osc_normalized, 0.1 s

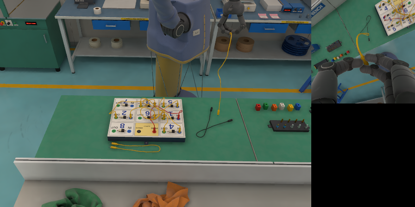R 575 -339 532, 17 -5 -98, -96 -23 -15, 0, tips 0 -11 158, 15 13 160, -15 2 156. Base. Camera 1166 -1551 1194, -50 53 -68, 71 70 2

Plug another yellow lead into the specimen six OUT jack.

[0.001, -0.001, -0.061, 0.000, 0.000, 0.000, 1.00, 0.000, 0.000, 0.000, 0.000, 0.000, 0.000, 0.000, 0.000, 0.000, 0.000, 0.000, 0.000]
